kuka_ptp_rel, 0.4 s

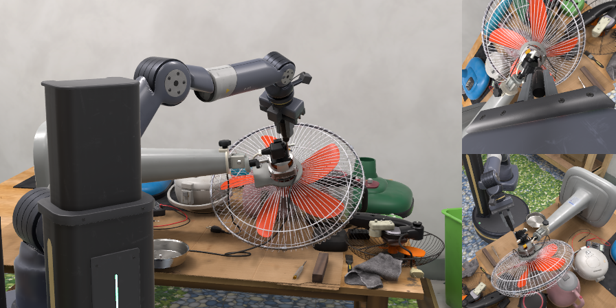R joints 85 51 33 23 65 166, 205 -707 357, 40 -47 -78, -90 -34 -26, 21. Torso joints 321. Camera -1120 416 683, 79 -57 -22, -58 -82 1

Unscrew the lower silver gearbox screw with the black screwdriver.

PTP_REL {A1 -0.14, A2 0.37, A3 -0.53, A4 -0.15, A5 0.30, A6 0.65}
GRIP(0.2)
